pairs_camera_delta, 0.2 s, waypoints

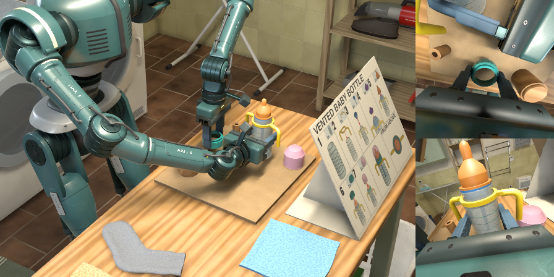R 153 -15 1819, 57 -40 72, 82 32 -47, 56. L 16 -2 1835, -1 84 55, -50 47 -73, 56. Base. Camera 1951, 0 -83 -55

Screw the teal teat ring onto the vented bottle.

R: position x=+0 y=+0 z=+0 grip=-10 | L: position x=+8 y=-43 z=-29 rotation rx=+0.2 ry=-6.8 rz=-5.0 grip=-10 | base forward=+0 left=+0 turn_left=+0.0
